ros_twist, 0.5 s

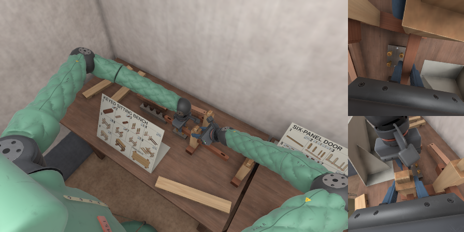R 712 100 185, -10 76 -64, 99 12 -1, 40. L 700 196 120, 0 0 -100, -99 -12 0, 20. Base. Camera 234 -222 1193, 38 40 -83, 71 -71 -1

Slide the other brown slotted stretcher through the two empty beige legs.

right_twist: {linear: {x: 0.000, y: 0.000, z: 0.000}, angular: {x: 0.00, y: 0.00, z: 0.00}}
right_gripper: {position: 0.030}
left_twist: {linear: {x: 0.000, y: -0.004, z: -0.002}, angular: {x: 0.02, y: -0.01, z: 0.00}}
left_gripper: {position: 0.033}
cmd_vel: {linear: {x: 0.000, y: 0.000}, angular: {z: 0.000}}
